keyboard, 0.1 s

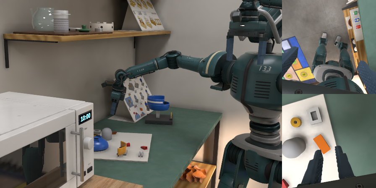R -144 489 1788, -20 98 3, 12 0 99, 24. L 342 111 1099, 0 100 0, -60 0 80, 110. Base. Camera 619, 0 21 98, 100 -2 0

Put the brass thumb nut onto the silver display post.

R> a19 f10 s16 j1
